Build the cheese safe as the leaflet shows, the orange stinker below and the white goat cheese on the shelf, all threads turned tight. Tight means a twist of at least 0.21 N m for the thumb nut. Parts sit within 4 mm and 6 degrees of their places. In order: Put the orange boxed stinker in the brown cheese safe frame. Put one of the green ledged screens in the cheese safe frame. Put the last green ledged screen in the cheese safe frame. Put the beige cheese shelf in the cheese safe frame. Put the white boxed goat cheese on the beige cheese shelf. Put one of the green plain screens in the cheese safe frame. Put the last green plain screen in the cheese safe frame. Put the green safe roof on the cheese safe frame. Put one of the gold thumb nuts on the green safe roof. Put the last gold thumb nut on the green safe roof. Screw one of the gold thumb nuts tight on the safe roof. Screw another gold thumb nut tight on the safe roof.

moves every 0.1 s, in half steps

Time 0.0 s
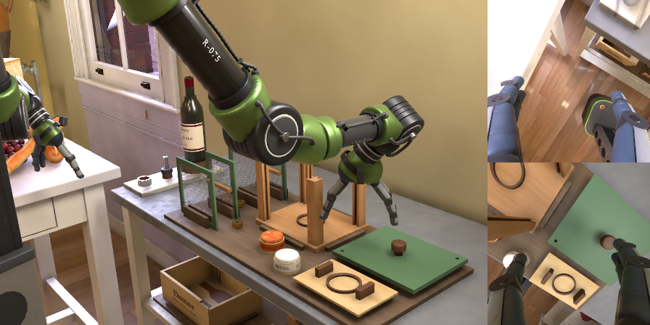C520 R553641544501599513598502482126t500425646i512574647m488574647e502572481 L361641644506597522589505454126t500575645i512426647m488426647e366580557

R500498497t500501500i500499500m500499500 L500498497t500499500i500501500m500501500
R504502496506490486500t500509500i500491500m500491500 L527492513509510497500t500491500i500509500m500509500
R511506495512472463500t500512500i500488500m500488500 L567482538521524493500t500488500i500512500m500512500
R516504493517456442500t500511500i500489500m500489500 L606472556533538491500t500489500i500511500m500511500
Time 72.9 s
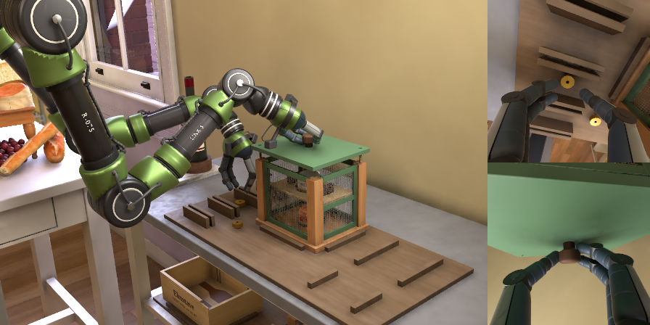C520 R532612590550566556426500567023t500480644i512520646m488520646e429617527 L488654628500600500576500435031t500524645i512476646m488476647e391608616

R498510499
R498508499
R497510501
R497508501
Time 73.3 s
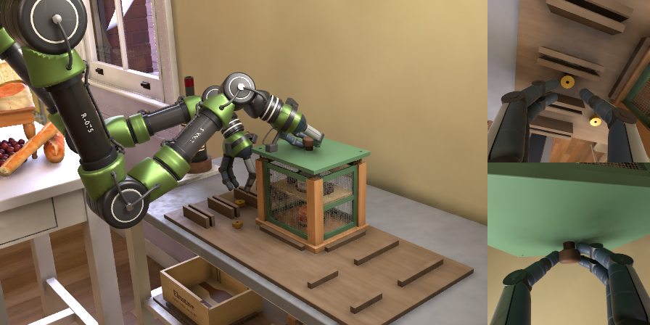C520 R532614590550566556426500567023t500480644i512520646m488520646e428617526 L488654628500600500576500435031t500524645i512476646m488476647e391608616

R496506500
hold
hold
hold
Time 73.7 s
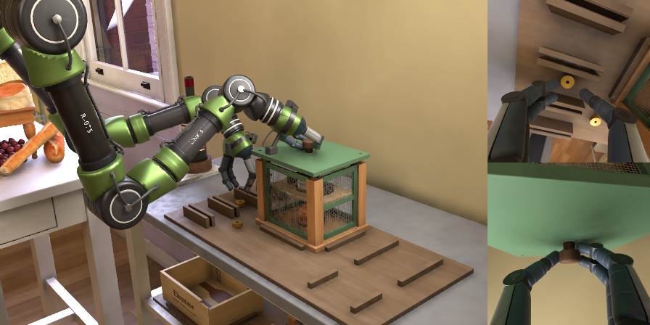C520 R532615590550566556426500567023t500480644i512520646m488520646e428617526 L488654628500600500576500435031t500524645i512476646m488476647e391608616

R498506499t500519493i500484494m500481493 L497524501
R498516499t500515495i500487495m500485494 L498548499
R498518499t500512496i500489496m500487495 L497564498
R497512501t500508498i500493498m500491497 L497558498t500497500i500504500m500504500
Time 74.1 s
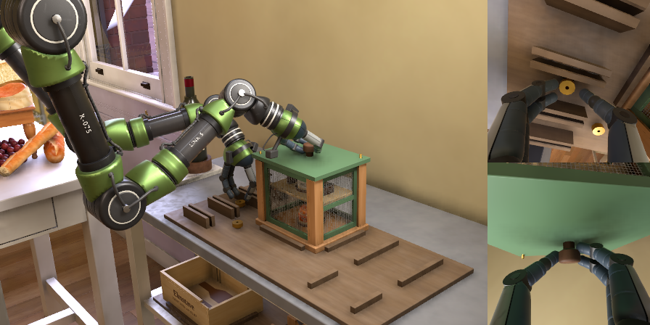C520 R532617590550566556426500567023t500479644i512520645m488520646e427617526 L488662628499600500576500435031t500524645i512476646m488476647e391608616

R497506501t500503499i500498499m500497499 L496540500t500490500i500511500m500511500
Rt500500499i500501500m500501500 L497522501t500498500i500502500m500503500
Rt500499500i500502500m500502500 Lt500499501i500502500m500503500
Rt500497500i500503500m500503500 Lt500499499i500501499m500502499
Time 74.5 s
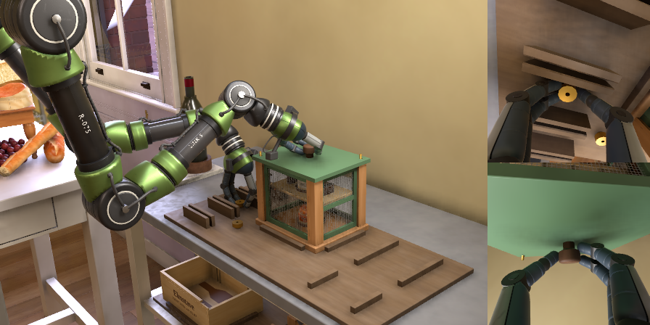C520 R532618590550566556426500567027t500477645i512521646m488522646e427618525 L488666628500600500576500435023t500521646i512481647m488481647e391608616

Rt500498500i500503500 Lt500494499i500505499m500505499
R498500499 Lt500491497i500507498m500508498
Ri500502500
Li500507498m500508497
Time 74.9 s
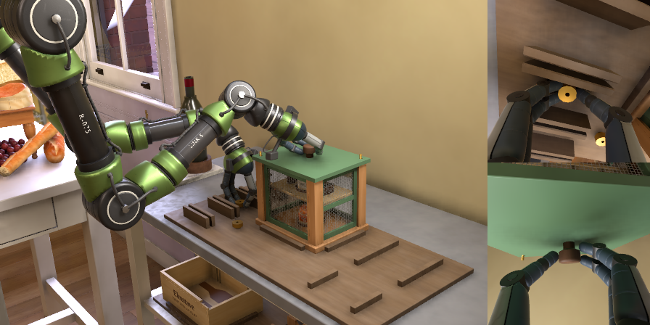C520 R532618590550566556426500567031t500476644i512524646m488524646e427618525 L488666628500600500576500435019t500519645i512482646m488482647e391608616

hold
hold
L498500499m500507498
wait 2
R496458500 L498496499
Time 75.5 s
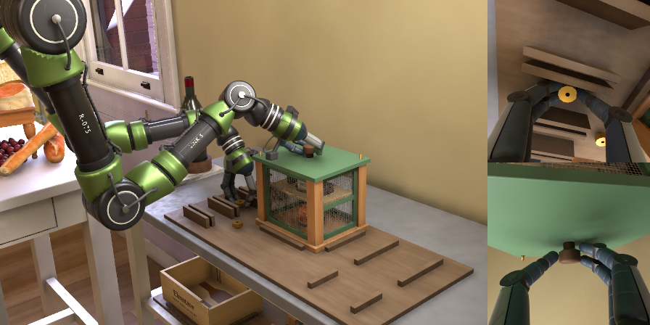C520 R532618590550566556426500567031t500476644i512524645m488524646e427618525 L488666628500600500576500435019t500519645i512483646m488482646e391608616

R488422500497500501500 L498490499
R452410506492500505500m500501500 L498468499500498500500
R407434511485498512500t500498501i500502501 L497440501500496500500
R367472517480496518500t500501500i500499500m500498500 L495408504501488498500
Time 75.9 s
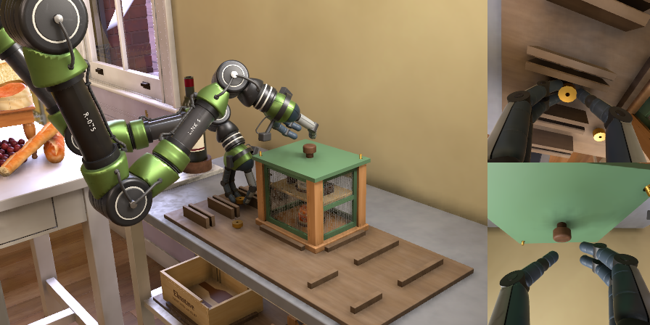C520 R526607591549569554426500567032t500476645i512525646m488524646e429617529 L488662628500600500576500435019t500519645i512483646m488482646e391608616

R347504517475496522500t500499501i500499501m500500501 L491386506500480500500
R343534519471496524500t500502500i500498500m500498500 L487370511500470500500
R349558518469496528500t500499500i500500501m500501500 L487360513500462500500
R370588517465496530500 L486356515500458500500
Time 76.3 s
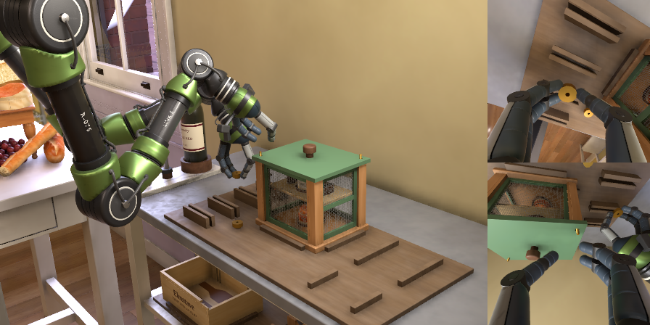C520 R501610593538582543424501565031t500476645i512524646m488523646e423618529 L487642629500600500585500447019t500519645i512483646m488482646e391608616

R397616515463494534500t500499500m500501500 L488354516500458500500
R431640509460494534500 L486354515499456502500
R461654507460494534500 L486362515499458502500
R481660505461494533500 L489400510499470502500
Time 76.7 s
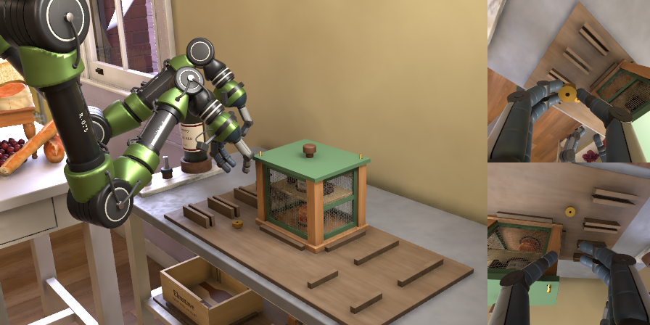C520 R487632595521595524422501563033t500475645i512525647m488524646e420618528 L485618632500600500595500470019t500519645i512483646m488482646e395606617

R493656503465494530500 L495446504
R497618501475496522500
R498572499 L498494499
R498530499 L497498498502500501500
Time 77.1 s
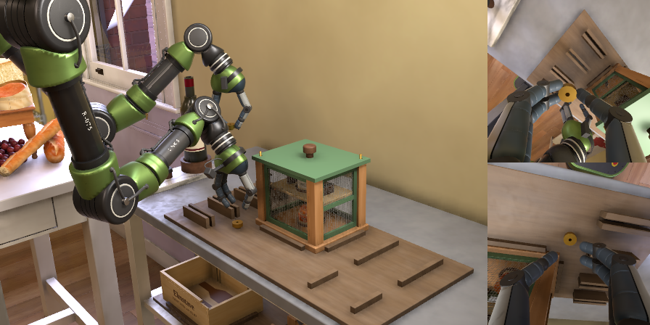C520 R486653595507599508421500561033t500475645i512525647m488524646e422617531 L484612633500600499597500476019t500519645i512483646m488482646e398604618

R497510498 L497498498
hold
hold
hold
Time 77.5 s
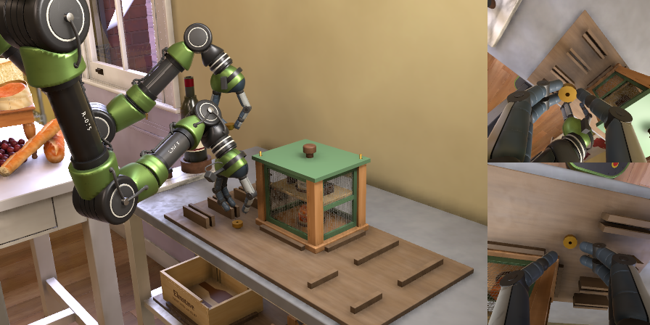C520 R486655595506599508421500561033t500475645i512525647m488524646e422617531 L484612632499600500597501476019t500519645i512483646m488482646e398604618

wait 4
R498498499
hold
hold
R499522502
